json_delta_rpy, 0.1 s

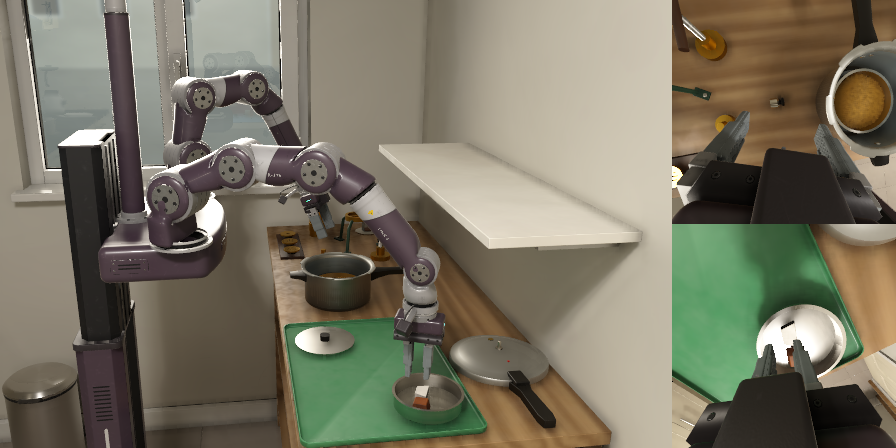R 528 -397 933, 0 0 -100, 90 -43 0, 27. L 447 327 1011, 36 -14 -92, -36 -93 0, 94. Base. Camera 174 -1520 1601, 16 94 -29, 99 -16 0

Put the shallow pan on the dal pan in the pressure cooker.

{"right": {"position": {"x": -15.5, "y": 1.1, "z": -1.3}, "rotation": {"roll": -0.1, "pitch": -0.3, "yaw": 0.0}, "grip": 0.25}}
